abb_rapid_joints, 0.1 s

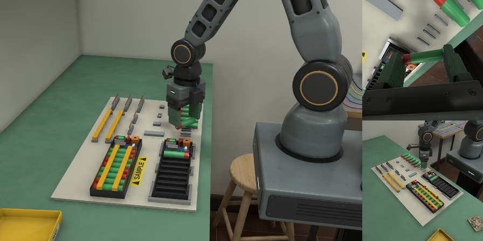R joints 21 19 132 0 29 20, 371 -119 79, 0 0 -100, -65 -76 0, 64. Torso joints 515. Base. Camera 291 849 559, 8 -89 -45, -99 -11 5
MoveAbsJ [20.9,19.0,131.6,-0.4,29.3,20.2], vmax, fine, tool0;
g_MoveTo 63.9;
Set_torso [514.8];
Set_base [0.0,0.0,0.0];

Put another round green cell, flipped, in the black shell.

MoveAbsJ [17.8,18.5,132.5,0.0,29.1,3.6], vmax, fine, tool0;
g_MoveTo 54.0;
Set_base [0.2,0.0,0.0];
